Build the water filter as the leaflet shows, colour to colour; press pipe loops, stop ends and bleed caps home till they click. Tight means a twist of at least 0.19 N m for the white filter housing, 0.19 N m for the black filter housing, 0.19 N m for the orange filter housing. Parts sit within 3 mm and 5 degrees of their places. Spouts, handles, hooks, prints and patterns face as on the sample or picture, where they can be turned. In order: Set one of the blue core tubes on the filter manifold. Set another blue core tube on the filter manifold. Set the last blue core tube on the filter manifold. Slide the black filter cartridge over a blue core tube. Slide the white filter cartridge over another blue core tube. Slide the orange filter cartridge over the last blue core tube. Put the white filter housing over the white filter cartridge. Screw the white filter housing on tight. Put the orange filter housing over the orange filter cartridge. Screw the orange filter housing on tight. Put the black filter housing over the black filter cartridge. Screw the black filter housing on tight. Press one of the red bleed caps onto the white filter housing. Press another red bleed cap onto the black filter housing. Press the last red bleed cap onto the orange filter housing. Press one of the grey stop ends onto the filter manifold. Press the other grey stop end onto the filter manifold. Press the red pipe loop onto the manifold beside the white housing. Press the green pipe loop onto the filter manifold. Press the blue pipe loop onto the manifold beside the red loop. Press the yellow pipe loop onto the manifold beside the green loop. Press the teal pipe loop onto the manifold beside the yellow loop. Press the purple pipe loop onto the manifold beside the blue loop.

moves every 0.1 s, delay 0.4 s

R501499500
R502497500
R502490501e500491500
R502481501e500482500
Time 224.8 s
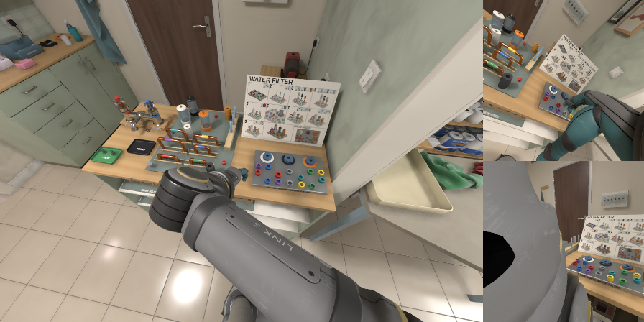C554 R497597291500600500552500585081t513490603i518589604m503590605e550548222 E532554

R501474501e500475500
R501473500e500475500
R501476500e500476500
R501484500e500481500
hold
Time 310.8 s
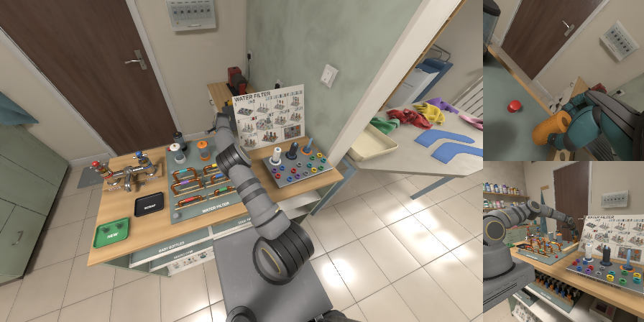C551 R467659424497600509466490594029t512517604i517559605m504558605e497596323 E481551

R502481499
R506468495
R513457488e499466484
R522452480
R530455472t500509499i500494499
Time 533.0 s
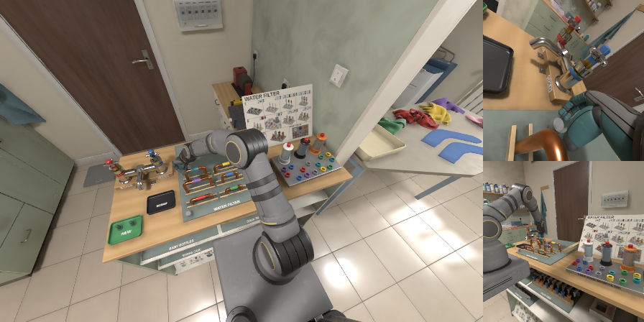C551 R429667364500600500410500543035t513516604i518563605m503563606e506576317 E481551

Ri500496500m500495500
Rt500504500i500496500m500496500
Rt500504500i500496500m500496500
Rt500504500i500496500m500495500
Rt499499500i500496500m501500500
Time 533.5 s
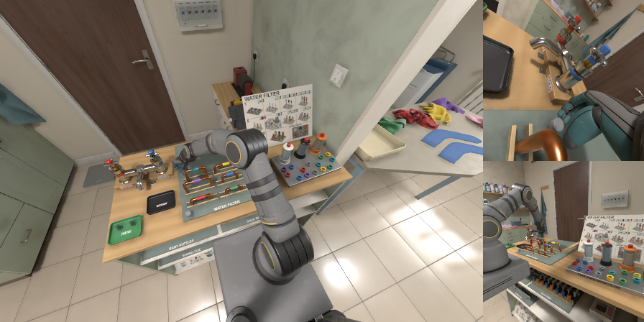C551 R429667364500600500410500543022t513521604i518558605m503554605e506576317 E481551

Rt500504499i499499499m500499499
Rt500511497i499496498m500498498
Rt501517495i499493497m500495498
Rt501511497i500494499m500496499
hold
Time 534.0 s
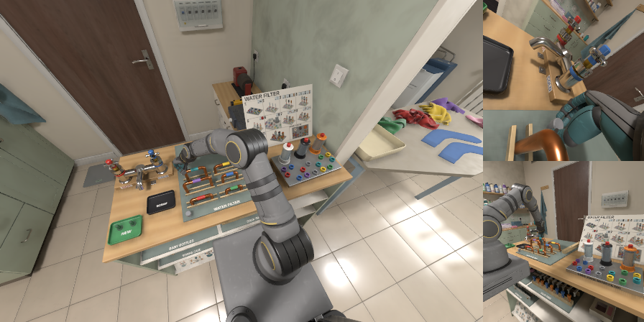C551 R429667364500600500410500543017t513523605i518553605m503551606e506576317 E481551

hold
Ri499494498
hold
hold
hold
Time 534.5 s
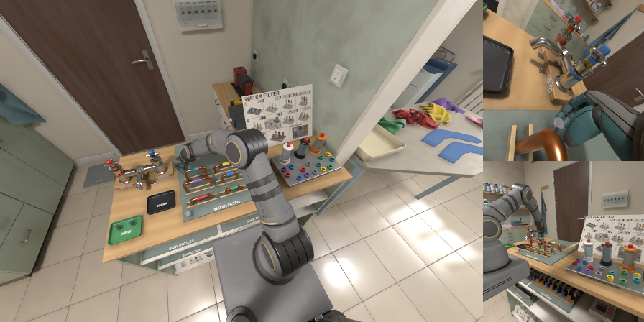C551 R429667364500600500410500543015t513525604i518554605m503551605e506576316 E481551

hold
R500498500
R501495500
R502485500
R505475500
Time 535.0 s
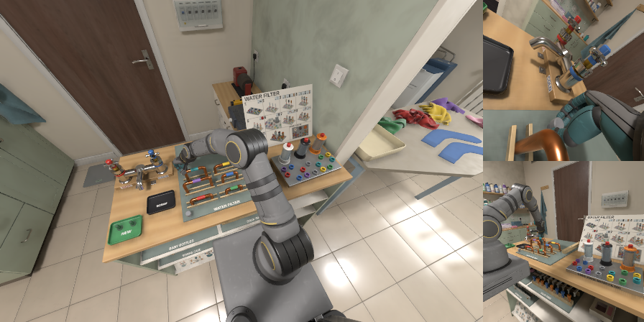C551 R429667364500600500410500543015t514525604i517554605m503551605e506576317 E481551

R514462500
R526455500t499509497m501496498
R540456500
R549463500t499511497i500493498m501495498
R556471500t500513497i500492498
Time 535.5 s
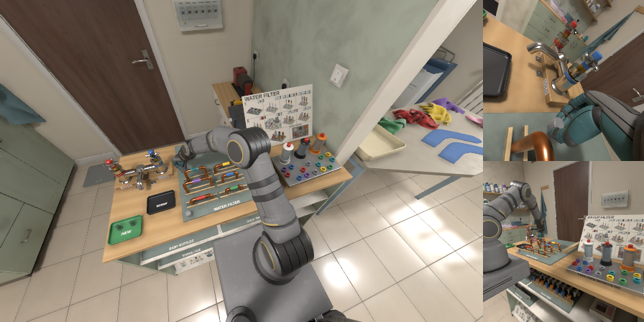C551 R431659364500600500410500543015t514525604i517554605m503551605e509571314 E481551

R559477500500502499500t500515496i500491497m500494498
R562482500500505499500
R563486500499508500500m500494497
R564489500499509500500
R564492500499509500500
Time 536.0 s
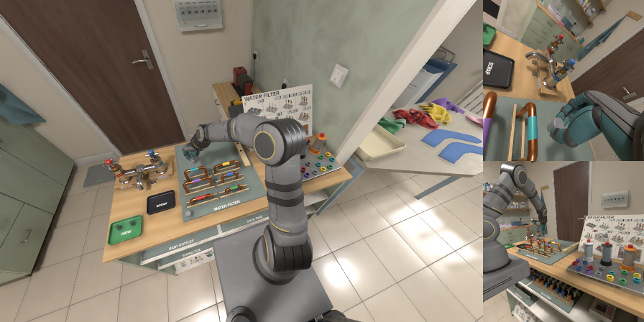C551 R450644364500600500410499543015t513525604i518553605m504551605e523561308 E481551

R563494500500509499500
R563496500500510500500
R564497500499510500500
R564499500499510500500t501513496i499493498m501495498
R564500500499510499500t501511496i500494498
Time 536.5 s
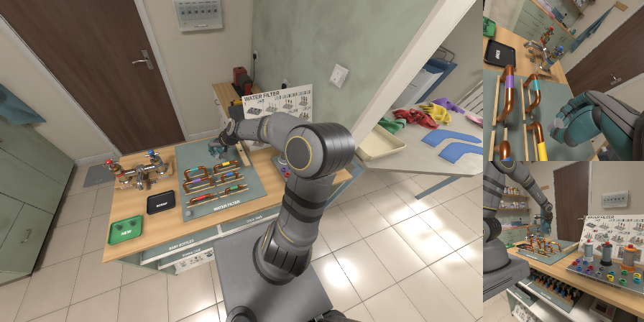C551 R481638364500600500417500555014t513525604i518553605m503551605e537552292 E481551

R564501500500510499500t501513496i500493498
R564502500500510500500t500510497i500495498m500496498
R563504500500510500500
R563505500500510500500
R563505500500510499500i499494498
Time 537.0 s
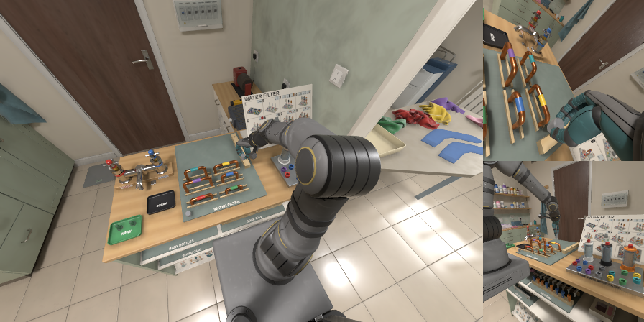C551 R511637364500600500427500568014t513525604i518553605m504551605e537549282 E481551

R563506500499510499500
R563508500499510499500t501511497
R562509500500510500500t501510497
R562510500500510500500t501512496i500493498m500495498
R562511500500510500500t501514496i500492498
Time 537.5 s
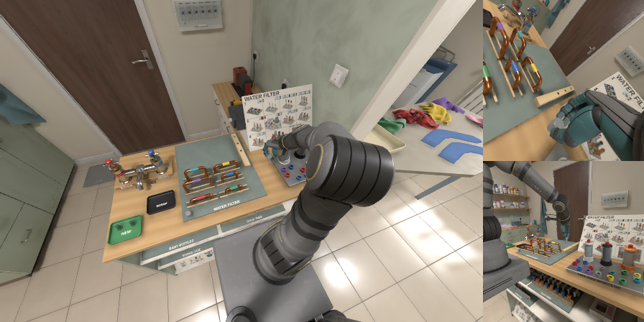C551 R540639364500600500438500579015t513525604i518553605m503551605e542550282 E481551

R562513500500510499500i499491498m500494498e533513504
R561516500500510499500
R559517500500510499500i499491497
R554520501500509500500
R547521501500508500500
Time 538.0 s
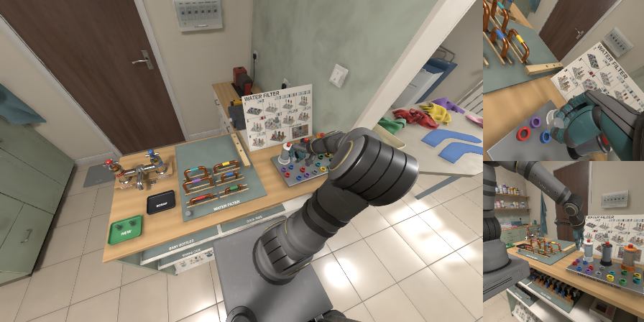C551 R566644364499600500450500587014t513525604i518553605m503551605e552553284 E481551

R535522501500507499500
R522520500500505499500
R510513500
Rt500510497i500495498m501496498
hold
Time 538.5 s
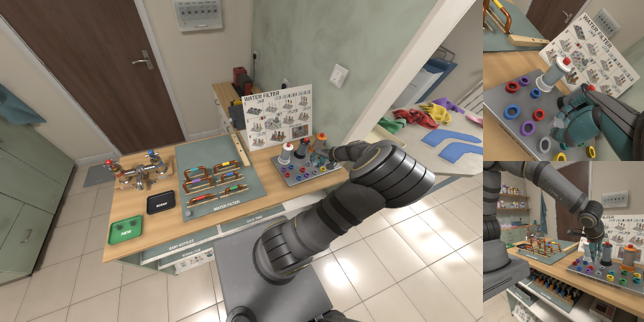C551 R591653365499600500463500593014t513525604i518553605m503550605e567561287 E481551

hold
hold
hold
hold
R498500501
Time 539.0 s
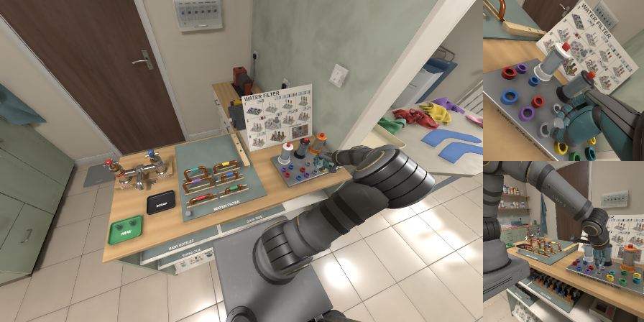C551 R595657365500600500466500594015t513525604i518553605m503551605e571565288 E481551

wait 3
R500503500
R501505500501500499500
R501507500
R501507501
R500507501
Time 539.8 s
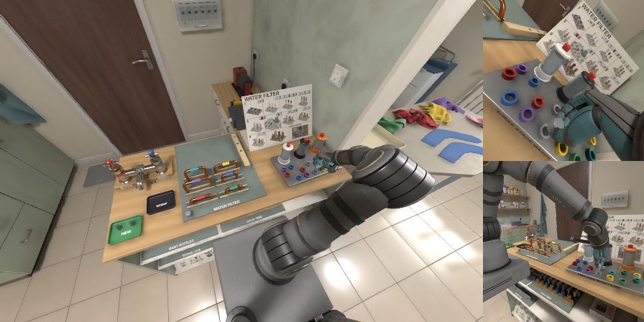C551 R594657365500600500466500594015t513525604i518553605m503551605e571565288 E481551

R499506501
R499506500
R499505501
hold
R500502501t500511497i499494499
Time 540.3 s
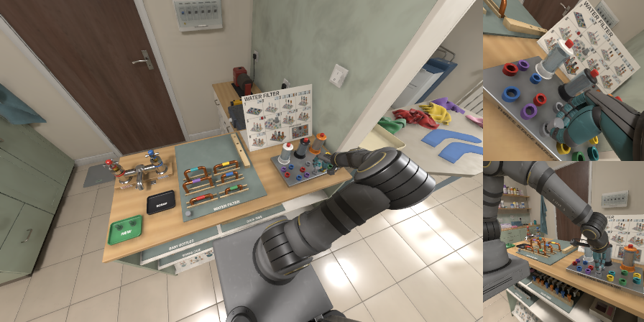C551 R595660365501600501466499594015t513525604i518553605m503551605e573566288 E481551

Rt500512496i499493498m500495498
Rt501514496i499492498
Rt501515496m500494498
Rt501519494i499489496m501493497
Rt503530486i499481492m501489495
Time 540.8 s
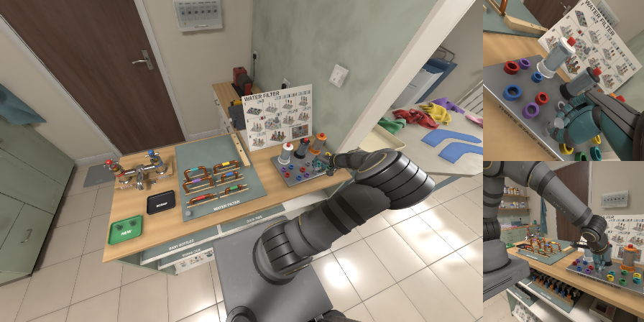C551 R595662365501600501466499594015t513525604i518553604m503551605e573567289 E481551

Rt504536480i499476489m501486493
R500503500t505536480
R499505500t505536480i498475488m501485492
R499507500
R499510500t504535480
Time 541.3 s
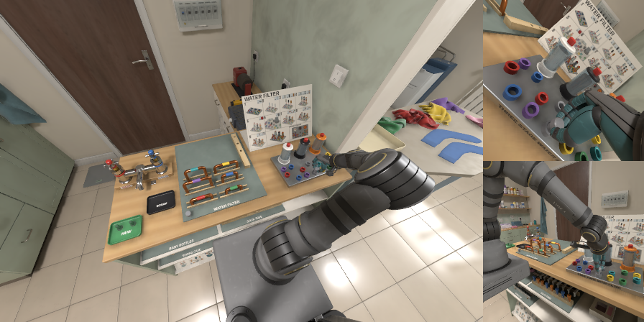C551 R595662365501600501466499594013t513526604i518553605m503551605e573567289 E481551

R498512500
R498513500
R498515499
R498516499t505537479m499485493
R499514500
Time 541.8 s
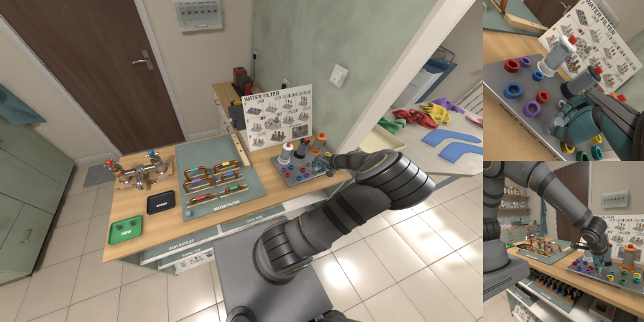C551 R595663365501600501466499594012t513527604i520552605m505551605e574568289 E481551

hold
hold
R499508500t505529487i497482493m501489496
R499504500t501511497i499494498m501496499
R499501500t500499500i500501500m500501500
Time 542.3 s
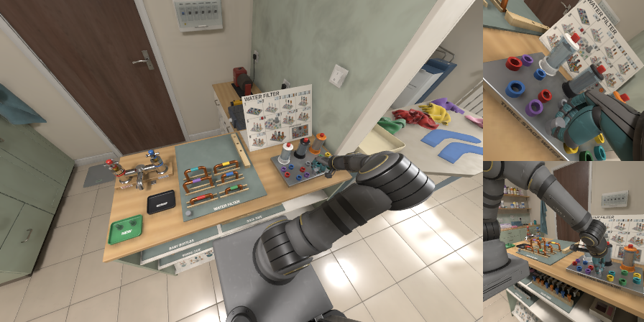C551 R595665365501600502466499594012t512527603i520551604m503551604e575569290 E481551

R499500500t500499500m500501500
R499500500t500499500i500501500m500502500
R499498500t500498500i500502500m500502500
R495489500499499500500t501494500i500506500m500506500
R488481500499497500500t501490500i499511500m501511500
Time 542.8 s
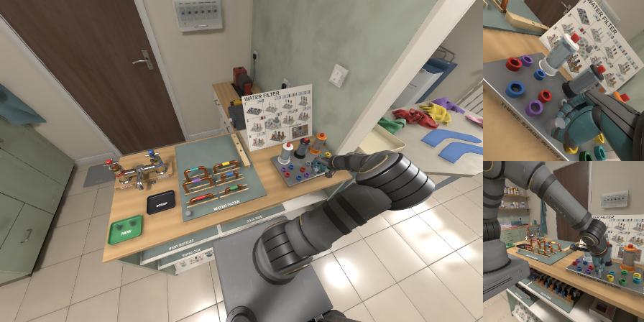C551 R595664364501600501466499594015t511525604i520553605m502552605e574568289 E481551

R471479498500493500500t501492500i499508500m501509500
R455483497500489500500t501496500i498504500m501505500
R443488495500487500500
R440491495500486500500
R439493493500486501500
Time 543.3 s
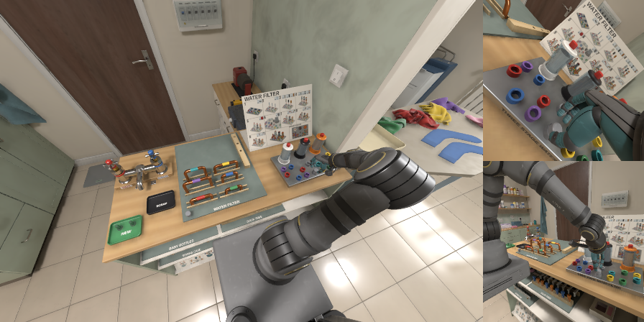C551 R592660364501600500464500593031t512518604i519561605m503560605e572566288 E481551

R439494492499486501500
R439495491499486501500
R439495490500486500500
R440496489500486500500
R440496488500486501500
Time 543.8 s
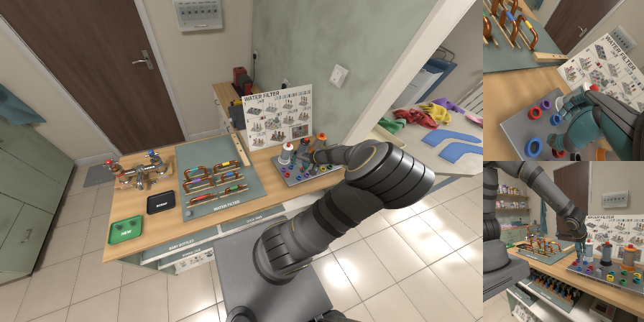C551 R563654361501600501444500583035t513515604i518563605m503563605e560557285 E481551

R440497486499485501500
R440497485499485501500
R441498483500485500500
R442498482500486500500
R442499480500486501500
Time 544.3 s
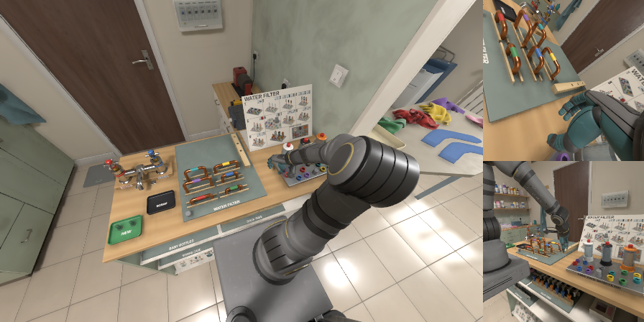C551 R536652355500600501427500568035t513515604i518563605m503563605e549552283 E481551

R442499479500486501500
R443499478500486501500
R444500476499486500500
R445500475499486500500
R445501474500486501500
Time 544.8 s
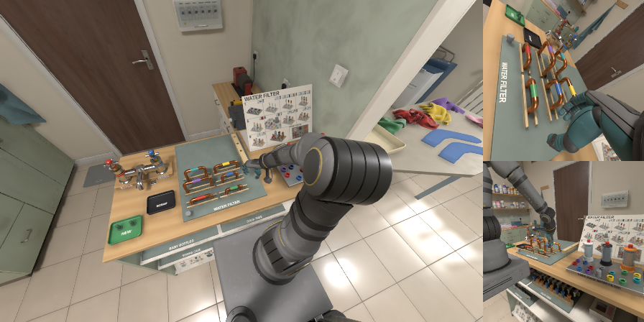C551 R509652346500600501413500549035t513515604i518563605m503563605e537549280 E481551

R446502473500486501500e505502507
R446503471500486501500e514503517
R447503471500486501500
R448504469500486501500
R449507469499486501500
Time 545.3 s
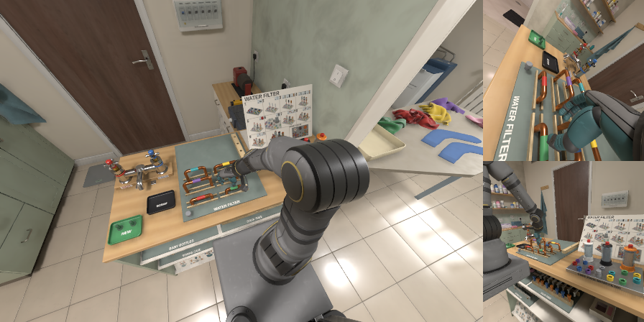C551 R485652335501600501405500531035t513515604i518563605m503563605e531549279 E481551

R450509468499486500500
R453512470500486500500
R459514473500488500500
R470516480500490501500
R481516487500493501500
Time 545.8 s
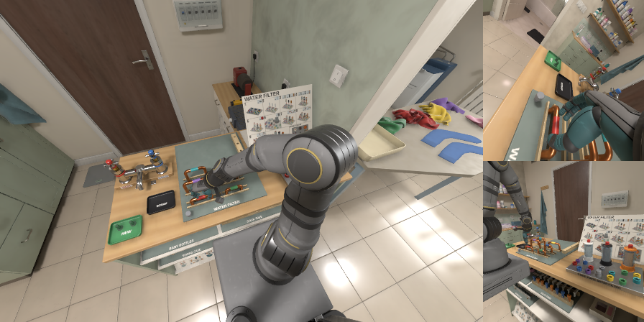C551 R461654320500600500400500509035t513515604i518563605m503563605e534551289 E481551

R491512494
R497505498500498500500
hold
hold
hold
